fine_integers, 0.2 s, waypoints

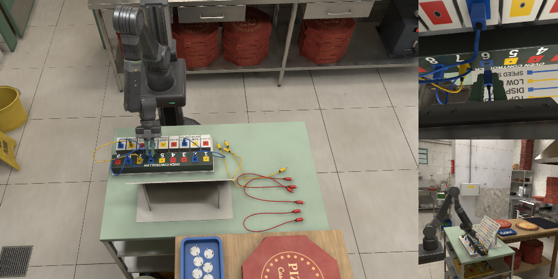R 530 -26 106, 66 0 -75, 0 100 0, 14. Base. Camera 1491 225 1536, -58 1 -81, 3 100 -1
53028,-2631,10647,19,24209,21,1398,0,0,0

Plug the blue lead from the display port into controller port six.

53352,-2634,10541,22,24203,14,0,7,-8,0
